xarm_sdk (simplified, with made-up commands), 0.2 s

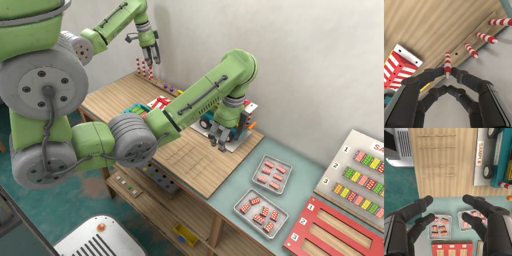R 466 -321 170, 0 0 -100, 100 2 0, 51, tips 18 -33 147, 18 34 147, -18 33 147, -18 -33 147. L 653 207 159, 15 -15 -98, 73 69 1, 7, tips 18 10 147, 18 -13 147, -18 -7 146, -18 5 146. Base. Camera -24 -585 732, 56 46 -69, 66 -75 4
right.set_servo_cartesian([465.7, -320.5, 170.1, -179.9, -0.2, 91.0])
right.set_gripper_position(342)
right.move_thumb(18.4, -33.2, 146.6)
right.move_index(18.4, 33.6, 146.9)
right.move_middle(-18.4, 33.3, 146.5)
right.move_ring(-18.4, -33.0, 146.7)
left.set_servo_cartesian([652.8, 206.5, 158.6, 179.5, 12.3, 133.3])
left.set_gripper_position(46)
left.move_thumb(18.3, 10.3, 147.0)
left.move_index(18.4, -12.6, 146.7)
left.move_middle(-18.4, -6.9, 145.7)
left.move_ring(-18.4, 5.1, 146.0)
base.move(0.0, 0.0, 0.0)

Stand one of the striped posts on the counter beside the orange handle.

right.set_servo_cartesian([465.3, -320.6, 170.2, -180.0, -0.1, 91.1])
right.set_gripper_position(339)
right.move_thumb(18.4, -33.4, 146.6)
right.move_index(18.4, 34.0, 147.0)
right.move_middle(-18.4, 32.9, 146.8)
right.move_ring(-18.4, -32.5, 146.9)
left.set_servo_cartesian([609.8, 179.9, 177.9, 180.0, 12.1, 129.9])
left.set_gripper_position(0)
left.move_thumb(18.3, 0.3, 143.0)
left.move_index(18.4, 0.4, 141.7)
left.move_middle(-18.4, 4.1, 141.7)
left.move_ring(-18.4, -5.9, 141.0)
